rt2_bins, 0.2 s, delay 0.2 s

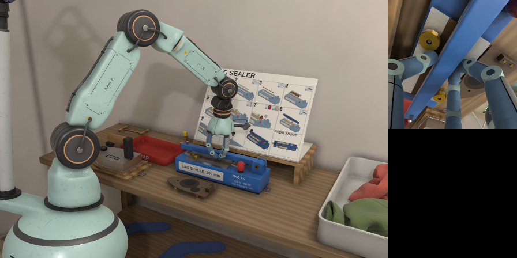R 353 -306 97, 1 6 -100, -98 18 0, 17, tips 0 -31 147, 7 7 147, -6 7 147. Base. Camera -847 -668 665, 87 33 -35, 35 -94 -1

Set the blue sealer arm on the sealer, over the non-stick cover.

0 128 128 128 128 128 128 162 128 126 128 131 129 129 123 130 128 128 128 128
